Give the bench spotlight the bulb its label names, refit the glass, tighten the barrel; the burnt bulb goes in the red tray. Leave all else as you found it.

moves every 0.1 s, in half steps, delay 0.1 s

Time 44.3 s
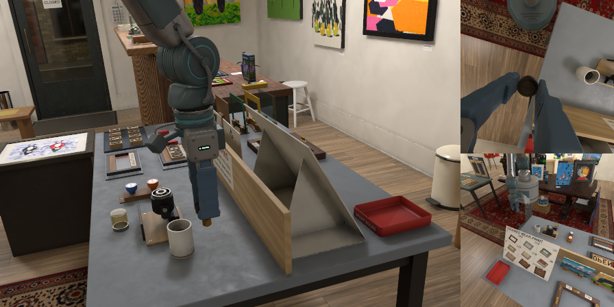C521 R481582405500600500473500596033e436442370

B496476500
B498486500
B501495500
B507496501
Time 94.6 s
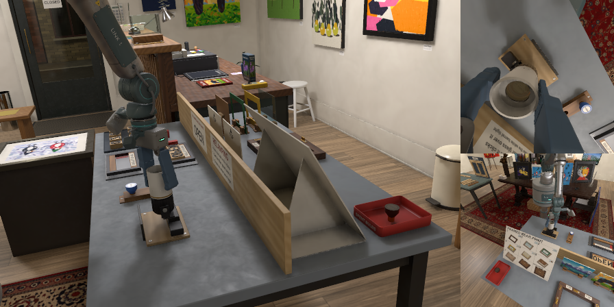C521 R440607491498600499428500570064e407461455

R528500510503616496500
R530500504501616497500
R530500497500616496500
R529500491500616496500
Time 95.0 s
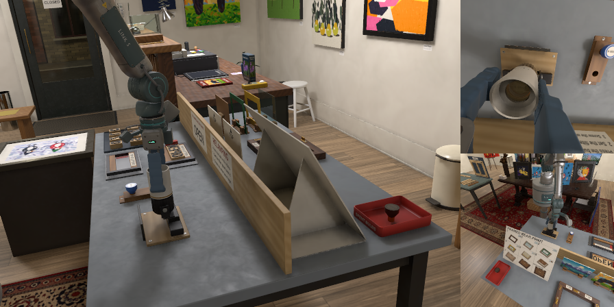C521 R445607493498600500503500600064e410463455

R526500486499616498500
R523500480499614498500
R518500474499614498500
R514500472499612498500
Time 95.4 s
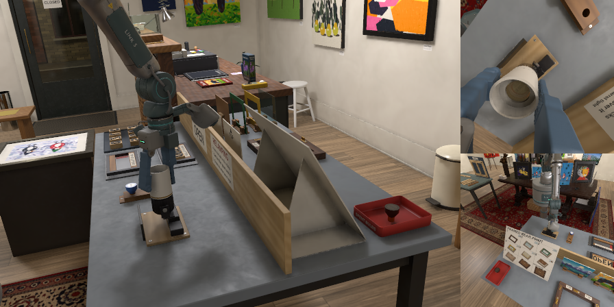C521 R450607491499600501575500566064e412464453

R508500473497598499500
R503500476498576501500
R500500484498544501500
hold
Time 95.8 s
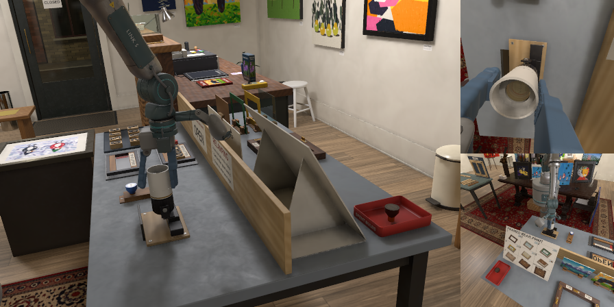C521 R452607486500600501600500503064e414463451

hold
hold
R498500496498498501512
hold
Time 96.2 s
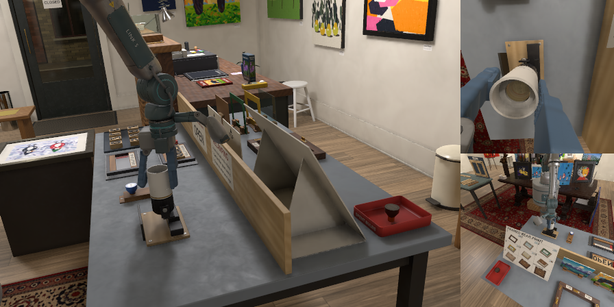C521 R452607486500600501600500495064e414463451

hold
hold
R500502500500494500500
R504502503500486500500
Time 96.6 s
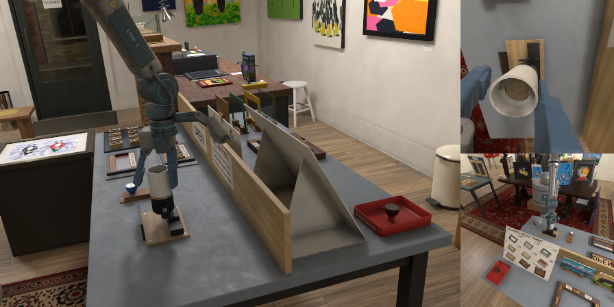C521 R452607485500600500600500496076e414463451

R504500507500464500500
R500500516499434498500
R490502524499408498500
R483502528500392500500
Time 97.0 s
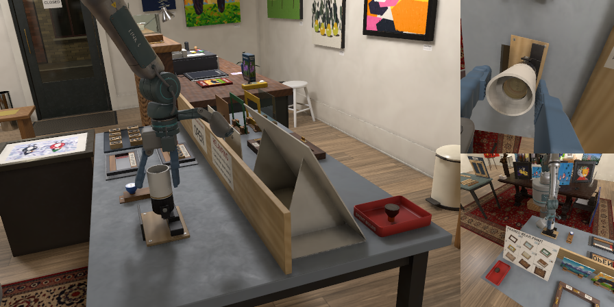C521 R453607488500600500596500528076e414464451

R478500526500384500500
R473500522502380499500
R468500516502380499500
R465500508500380500500
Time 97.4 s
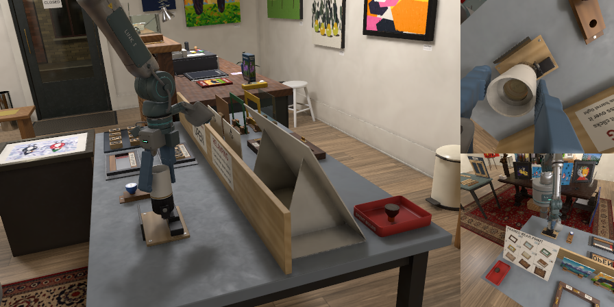C521 R449607493500600500545500589076e411465455

R466500500500380500500
R465502494500380500500
R466502489500380500500
R470502482500380500500
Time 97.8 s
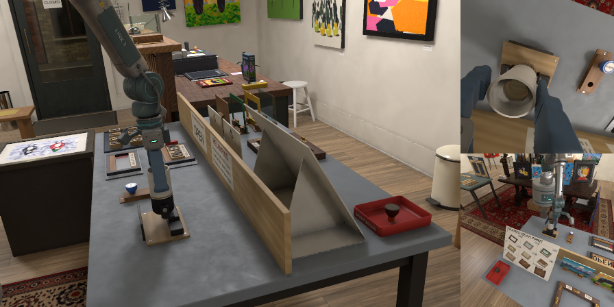C521 R442607493501600500463500593076e408463456

R475502475498380501500
R481500469498380501500
R486500467500380500500
R492500465500380500500
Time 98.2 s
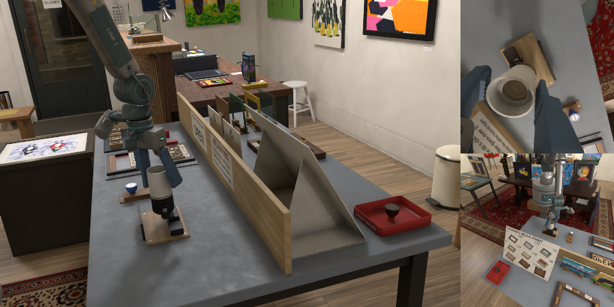C521 R437607488500600500406500534076e406460455

R499502464498380501500
R507502467497380499500
R515502469497380499500
R521500472499380498500
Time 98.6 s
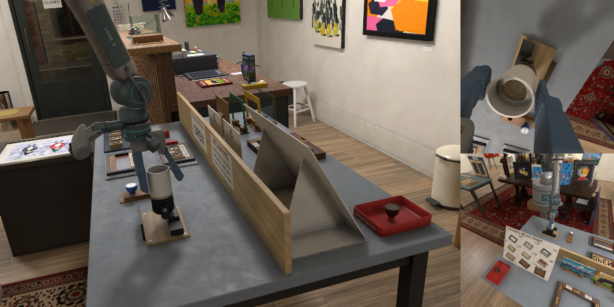C521 R438607482500600500412500452076e408458452

R524500478499386498500
R523500483499396498500
R518502492497420499500
R512502500497452499500
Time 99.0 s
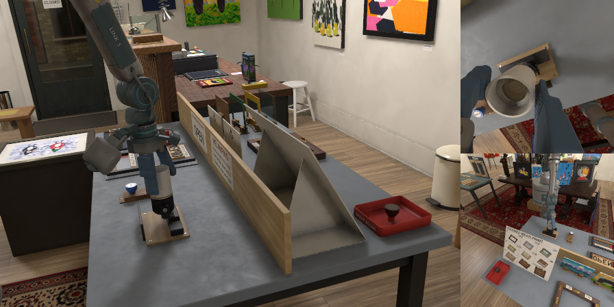C521 R443607478500600501470501405076e411458449

R505502504500478500469
hold
hold
hold
